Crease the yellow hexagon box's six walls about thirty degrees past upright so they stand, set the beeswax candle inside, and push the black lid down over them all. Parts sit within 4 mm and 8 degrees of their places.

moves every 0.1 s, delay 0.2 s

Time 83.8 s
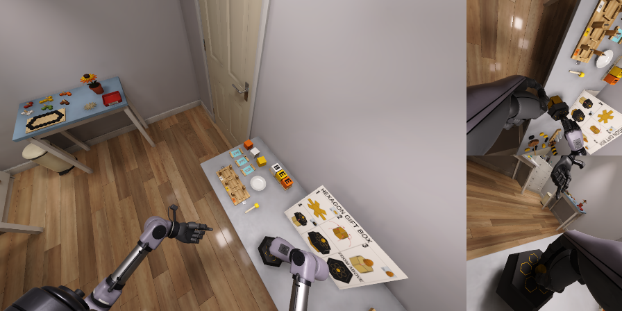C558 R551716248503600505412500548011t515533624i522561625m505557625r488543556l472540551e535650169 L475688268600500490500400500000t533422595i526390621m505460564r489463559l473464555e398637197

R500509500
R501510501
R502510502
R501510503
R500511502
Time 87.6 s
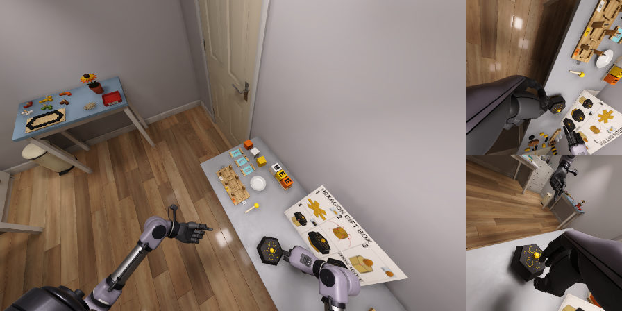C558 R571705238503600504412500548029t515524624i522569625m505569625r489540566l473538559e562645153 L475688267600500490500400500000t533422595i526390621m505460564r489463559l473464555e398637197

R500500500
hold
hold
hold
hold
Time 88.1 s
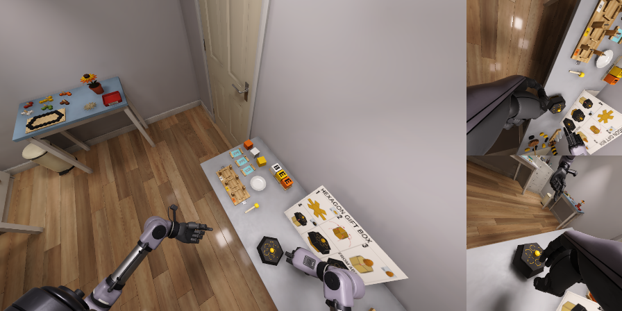C558 R571705238503600505412500548029t515524624i522569625m505569625r489540566l473538559e563644153 L475688267600500490500400500000t533422595i526390621m505460564r489463559l473464555e398637197

hold
hold
hold
hold
hold
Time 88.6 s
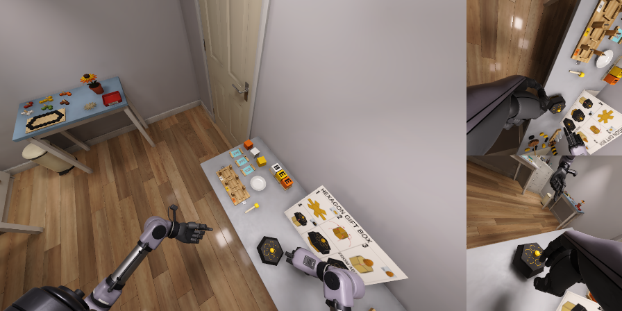C558 R571705238503600505412500548029t515524624i522569625m505569625r489540566l473538559e563644153 L475688267600500490500400500000t533422595i526390621m505460564r489463559l473464555e398637197

done
